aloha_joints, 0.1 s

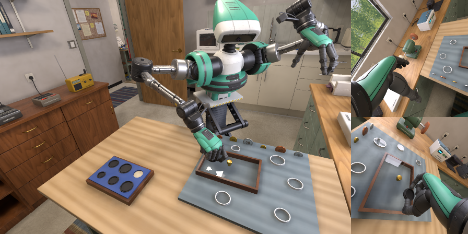R joints 20 103 -23 115 100 -36 -5, 477 -371 74, 0 0 -100, 92 39 0, 20, tips 17 22 107, 17 69 109, 7 44 63, -10 42 56, -22 42 51. L joints 124 27 -73 98 79 -102 68, 493 28 362, 0 0 -100, -100 0 0, 96, tips 15 12 123, 21 -106 124, 4 -106 125, -13 -107 122, -28 -104 102. Torso joints 196. Base. Camera 905 -672 564, -81 31 -49, 39 92 -8
[2.162, 0.477, -1.274, 1.718, 1.385, -1.782, 1.191, 1.00, 0.015, 0.012, 0.123, 0.021, -0.106, 0.124, 0.004, -0.106, 0.125, -0.013, -0.107, 0.122, -0.028, -0.104, 0.102, 0.347, 1.798, -0.394, 2.003, 1.744, -0.628, -0.084, 0.21, 0.017, 0.022, 0.107, 0.017, 0.069, 0.109, 0.007, 0.044, 0.063, -0.010, 0.042, 0.056, -0.022, 0.042, 0.051, 0.196, 0.000, 0.000, 0.000]

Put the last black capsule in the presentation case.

[2.162, 0.476, -1.274, 1.718, 1.385, -1.782, 1.192, 1.00, 0.015, 0.012, 0.123, 0.021, -0.106, 0.124, 0.004, -0.106, 0.125, -0.013, -0.107, 0.122, -0.028, -0.104, 0.102, 0.447, 1.932, -0.590, 1.996, 1.860, -0.517, -0.115, 0.05, 0.017, 0.027, 0.105, 0.018, 0.061, 0.106, 0.007, 0.044, 0.063, -0.010, 0.042, 0.056, -0.021, 0.042, 0.051, 0.197, 0.000, 0.000, 0.000]
